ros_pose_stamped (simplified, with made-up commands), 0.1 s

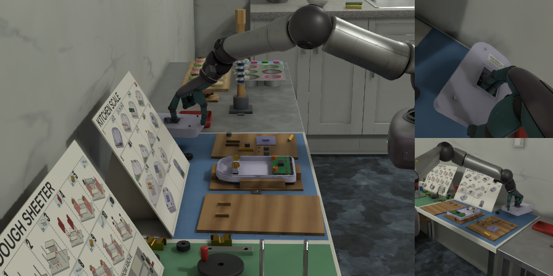R 723 -19 80, 0 0 -100, 99 12 0, 61, tips 15 7 124, 24 83 125, 6 83 125, -10 42 56, -22 42 51. Base. Camera 60 1636 641, 33 -89 -33, -94 -34 -2
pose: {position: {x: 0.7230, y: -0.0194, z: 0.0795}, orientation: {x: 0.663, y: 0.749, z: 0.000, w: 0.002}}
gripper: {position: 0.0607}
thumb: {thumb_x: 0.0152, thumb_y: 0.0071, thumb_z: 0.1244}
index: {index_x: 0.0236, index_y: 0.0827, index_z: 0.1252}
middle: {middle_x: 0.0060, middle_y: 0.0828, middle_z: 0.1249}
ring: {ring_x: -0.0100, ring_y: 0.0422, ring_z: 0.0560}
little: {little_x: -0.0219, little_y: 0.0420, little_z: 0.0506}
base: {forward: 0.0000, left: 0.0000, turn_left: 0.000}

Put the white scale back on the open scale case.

pose: {position: {x: 0.6860, y: -0.0196, z: 0.1006}, orientation: {x: 0.658, y: 0.753, z: -0.001, w: 0.002}}
gripper: {position: 0.0460}
thumb: {thumb_x: 0.0161, thumb_y: 0.0284, thumb_z: 0.1224}
index: {index_x: 0.0234, index_y: 0.0716, index_z: 0.1241}
middle: {middle_x: 0.0056, middle_y: 0.0717, middle_z: 0.1229}
ring: {ring_x: -0.0104, ring_y: 0.0417, ring_z: 0.0566}
little: {little_x: -0.0216, little_y: 0.0421, little_z: 0.0503}
